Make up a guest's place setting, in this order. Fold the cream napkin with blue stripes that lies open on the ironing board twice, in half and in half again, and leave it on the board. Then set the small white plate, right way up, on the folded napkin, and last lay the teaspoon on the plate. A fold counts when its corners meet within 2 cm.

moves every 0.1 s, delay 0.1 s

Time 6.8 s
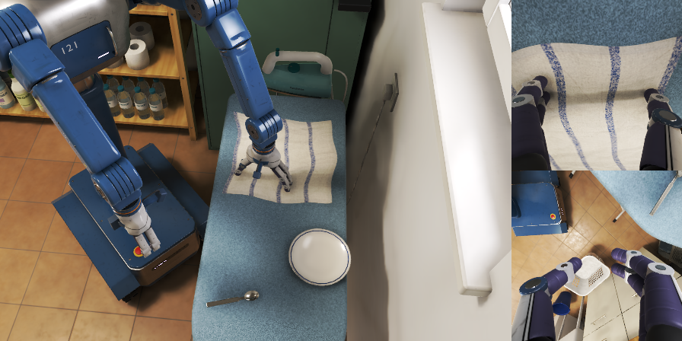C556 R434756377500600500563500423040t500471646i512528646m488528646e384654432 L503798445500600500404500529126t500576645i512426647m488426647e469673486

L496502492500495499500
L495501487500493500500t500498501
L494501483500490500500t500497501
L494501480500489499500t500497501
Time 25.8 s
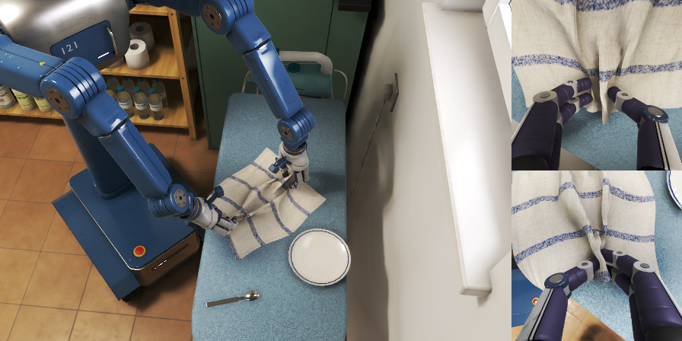C556 R479797410553582523556487418000t500498645i512510646m488510646e402687433 L523798444500600499437501577018t500522646i512486647m488488647e478683490

Li500505500m500505500
Lt500494500i500506500m500506500
Lt500494500i500506500m500506500
Lt500493500i500506500m500506500
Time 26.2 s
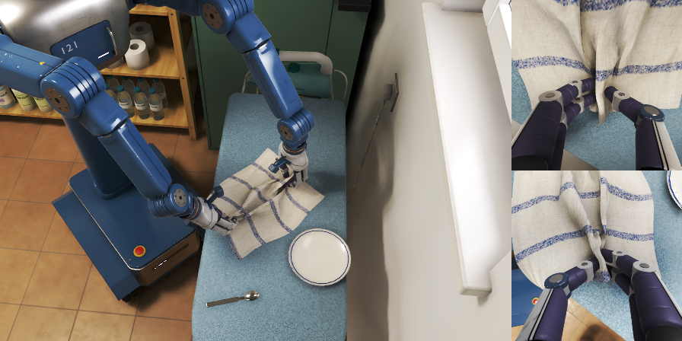C556 R479797410553582523556486418000t500498645i512510647m488510646e402687433 L523798445500600499437501577010t500519646i512491647m488493647e478683490

Lt500493499i500506499m500505499
Rt500505498m500496498 Lt500496499i500503499m500503499
Ri500495498 Lt500492497i500506498m500506498
Lt500488495i500508496m500509496
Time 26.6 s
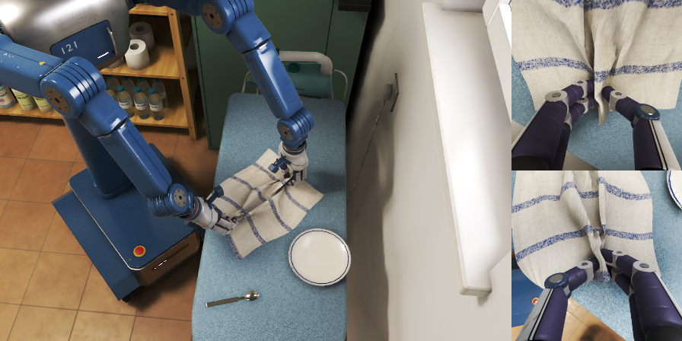C556 R479797410553582523556486418000t500498645i512510647m488510646e402687433 L523797445500600500437500577000t500515646i512497647m488498647e478683490

Lt500487495i500508496m500509496
Rt500504498i500496498m500497499 Lm500508496
hold
hold
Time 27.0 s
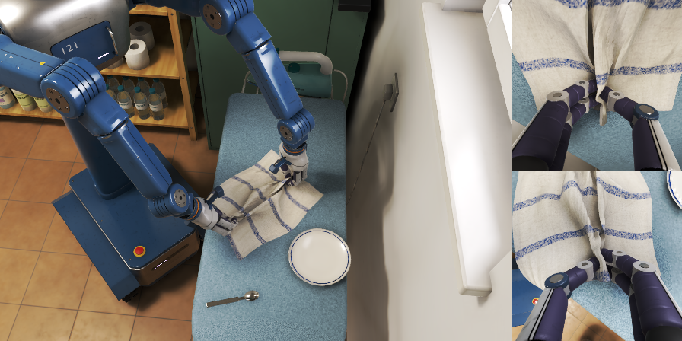C556 R479797410553582523556487418000t500498645i512510647m488510646e402687433 L523798444501600499437501577000t500511645i512499646m488500646e478683490

R499497504 L499500503
R499494504501499500500 L499497503
R499490504i500496499 L499492503
R499486503501499499500 L500487502
